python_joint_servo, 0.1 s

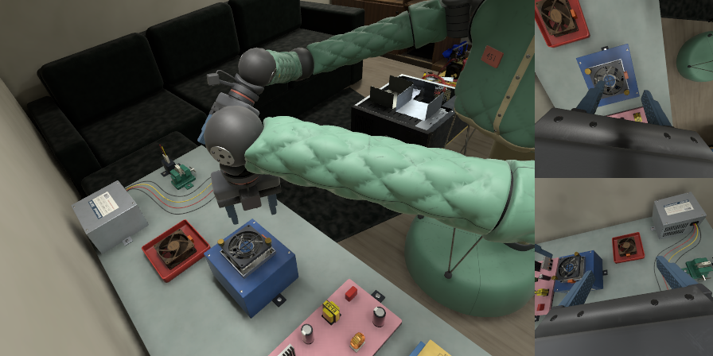R joints 73 31 -58 99 -133 73 37, 949 -52 227, 71 28 -64, 37 -93 0, 108. L joints 96 34 -86 77 -79 91 -54, 931 167 201, -2 -19 -98, -99 13 -1, 65. Torso joints 547. Camera 991 620 670, -16 -74 -65, -93 34 -15
right.servo_j([1.268, 0.543, -1.012, 1.726, -2.323, 1.281, 0.644])
right.gripper.move(0.108)
left.servo_j([1.669, 0.598, -1.502, 1.344, -1.374, 1.584, -0.941])
left.gripper.move(0.065)
torso.move(0.547)

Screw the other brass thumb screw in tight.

right.servo_j([1.271, 0.542, -1.012, 1.724, -2.321, 1.283, 0.644])
left.servo_j([1.674, 0.693, -1.493, 1.490, -1.387, 1.455, -0.472])
left.gripper.move(0.076)
torso.move(0.545)
